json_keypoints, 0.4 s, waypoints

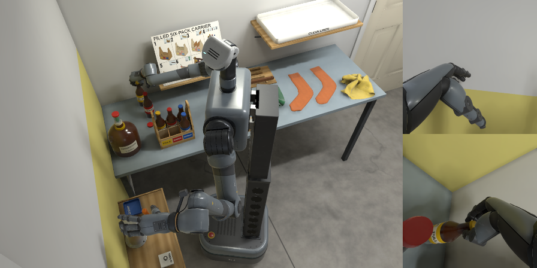R 658 -522 187, 11 -39 -92, 99 -2 12, 19, tips 17 30 123, 25 65 125, 6 65 125, -13 41 60. L 312 513 554, 70 -46 -55, -69 -64 -34, 96, tips 17 13 122, 29 -106 123, 6 -107 125, -18 -107 121. Base. Camera -22 966 1565, 13 -62 -77, -99 -13 -6
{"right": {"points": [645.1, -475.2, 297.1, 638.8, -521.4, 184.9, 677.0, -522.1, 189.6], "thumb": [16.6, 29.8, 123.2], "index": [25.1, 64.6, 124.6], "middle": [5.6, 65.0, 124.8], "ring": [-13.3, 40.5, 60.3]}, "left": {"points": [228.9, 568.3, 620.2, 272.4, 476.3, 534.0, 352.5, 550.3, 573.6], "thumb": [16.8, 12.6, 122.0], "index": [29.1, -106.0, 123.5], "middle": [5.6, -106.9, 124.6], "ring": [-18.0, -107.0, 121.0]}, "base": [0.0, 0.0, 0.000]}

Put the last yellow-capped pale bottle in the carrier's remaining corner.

{"right": {"points": [645.0, -475.2, 339.7, 646.0, -521.6, 228.5, 669.6, -522.0, 231.4], "thumb": [19.7, 56.2, 113.4], "index": [24.2, 51.8, 120.6], "middle": [5.6, 50.4, 118.8], "ring": [-13.2, 41.0, 58.3]}, "left": {"points": [228.9, 568.2, 620.2, 272.3, 476.3, 534.0, 352.5, 550.2, 573.7]}, "base": [-0.1, 0.0, 0.001]}
